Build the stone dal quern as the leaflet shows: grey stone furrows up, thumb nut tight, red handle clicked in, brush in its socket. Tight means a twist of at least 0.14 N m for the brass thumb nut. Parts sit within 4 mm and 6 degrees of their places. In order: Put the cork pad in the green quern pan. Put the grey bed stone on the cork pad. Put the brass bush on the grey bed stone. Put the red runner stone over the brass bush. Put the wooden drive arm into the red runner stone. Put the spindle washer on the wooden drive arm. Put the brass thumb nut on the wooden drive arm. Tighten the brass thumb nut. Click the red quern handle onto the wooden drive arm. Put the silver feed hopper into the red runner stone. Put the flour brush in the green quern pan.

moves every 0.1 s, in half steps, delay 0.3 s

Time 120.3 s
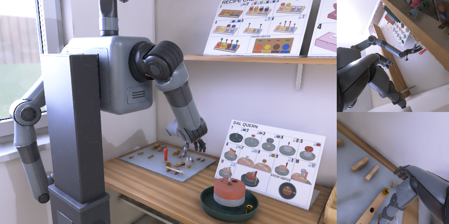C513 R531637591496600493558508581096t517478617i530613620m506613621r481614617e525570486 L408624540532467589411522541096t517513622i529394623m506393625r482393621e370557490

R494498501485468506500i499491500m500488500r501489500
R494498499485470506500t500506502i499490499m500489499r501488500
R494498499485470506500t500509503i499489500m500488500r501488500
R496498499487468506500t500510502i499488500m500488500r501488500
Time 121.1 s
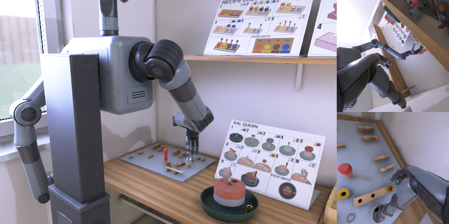C513 R529637590496595469512531594072t517494623i527582625m506583625r484583621e531562495 L408624540532467589411522541096t517513622i529394623m506393625r482393621e370557490

R497498494513468508500t500513500m500497500r500497500
R497498494513468508500t500502500i500499500m500499500
R495498497513468508500t500506500i500495500m500498500
R497498496513468508500t500504500i500499500m500499500
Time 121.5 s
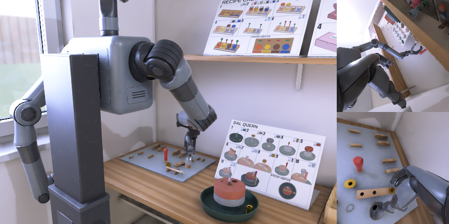C513 R528637589498597475487524596051t517508623i526576625m506576624r485576621e534562492 L408624540532467589411522541096t517513622i529394623m506393625r482393621e370557490

R497498494511468508500t500506500m500501500
R497498494511468508500i500500499m500500499
R497500496513470508500t500509499i500496499m500498499e512490502
R495500497513470508500t500502500i500501500m500500501
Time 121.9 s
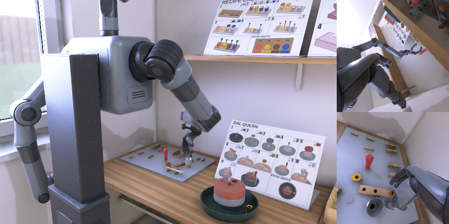C513 R527636589497599484462513592042t517515623i526573625m506574624r485575621e537561490 L408624540532467589411522541096t517513622i529394623m506393625r482393621e370557490

R495498497511474506500m500501501
R498498498507478507500
R500498498505484505500
R498500498505488503500
